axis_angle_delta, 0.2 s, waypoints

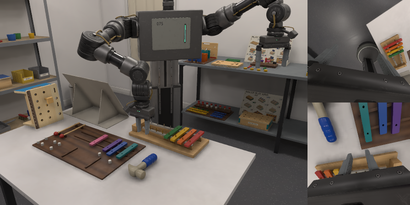R 475 -206 106, 0 0 -100, -68 -73 0, 36. L 536 354 401, 0 0 -100, 0 -100 0, 110. Base. Camera 1507 -284 643, -93 12 -36, 14 99 -3

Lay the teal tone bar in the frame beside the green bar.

right position: 1.8 -5.4 -1.3; rotation: -0.05 -0.06 1.00 0.4
left position: 0.0 0.0 0.0
base: 0.0 0.0 0.0
